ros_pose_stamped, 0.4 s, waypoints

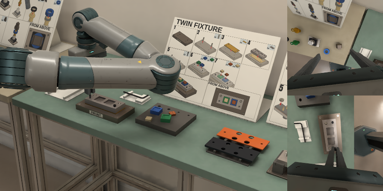R 377 -361 74, -1 0 -100, -78 63 1, 8. L 672 37 284, 0 0 -100, 0 -100 0, 128. Camera -1098 -820 817, 88 16 -45, 17 -98 -1
right_pose: {position: {x: 0.3772, y: -0.3609, z: 0.0738}, orientation: {x: 0.432, y: -0.902, z: -0.002, w: 0.003}}
right_gripper: {position: 0.0084}
left_pose: {position: {x: 0.6721, y: 0.0366, z: 0.2835}, orientation: {x: -1.000, y: 0.000, z: 0.001, w: 0.001}}
left_gripper: {position: 0.1280}

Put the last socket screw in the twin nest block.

right_pose: {position: {x: 0.3774, y: -0.3609, z: 0.0631}, orientation: {x: 0.432, y: -0.902, z: -0.002, w: 0.002}}
right_gripper: {position: 0.0000}
left_pose: {position: {x: 0.6720, y: 0.0366, z: 0.2836}, orientation: {x: -1.000, y: 0.000, z: 0.000, w: 0.001}}
